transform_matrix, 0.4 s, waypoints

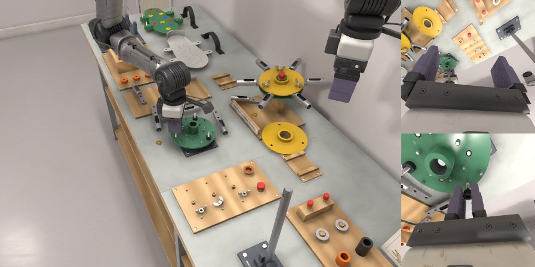R 183 -213 74, -1 0 -100, 60 -80 0, 14. L 579 -120 375, 0 0 -100, 35 -93 0, 94. Base. Camera 755 -727 756, -49 54 -68, 74 68 0
right matrix: 0.797 0.604 -0.009 0.183 0.604 -0.797 -0.003 -0.213 -0.009 -0.003 -1.000 0.074; gripper: 0.014
left matrix: 0.935 0.355 0.001 0.579 0.355 -0.935 -0.003 -0.120 -0.001 0.003 -1.000 0.375; gripper: 0.094
base: 0.000 0.000 0.000

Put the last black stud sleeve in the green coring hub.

right matrix: 0.797 0.603 -0.008 0.183 0.603 -0.797 -0.004 -0.213 -0.009 -0.002 -1.000 0.064; gripper: 0.000
left matrix: 0.935 0.355 0.000 0.579 0.355 -0.935 -0.003 -0.120 -0.001 0.003 -1.000 0.375
